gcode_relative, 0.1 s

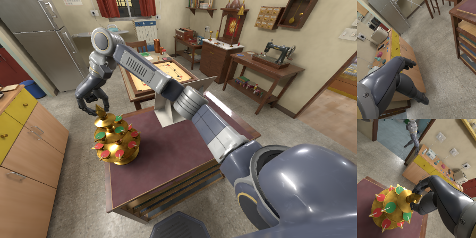R 546 95 1146, 0 0 -100, 2 100 0, 25, tips 14 26 124, 24 66 126, 7 67 125, -9 40 64, -21 39 57. L 430 557 983, 0 0 -100, -100 -9 0, 96, tips 15 12 123, 21 -106 124, 4 -106 125, -13 -107 122, -28 -104 102. Base. Head -25 45. Camera 108 -32 1445, 64 -30 -71, -42 -91 0

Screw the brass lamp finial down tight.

T1 G91 G1 X0.0 Y-0.6 Z-0.1 A-0.2 B0.0 C-11.3 S10.9
T1 M100 (middle) 0.1 -0.9 -1.1
T1 M100 (ring) 0.0 0.0 -1.3
T1 M100 (little) 0.7 0.1 -2.3
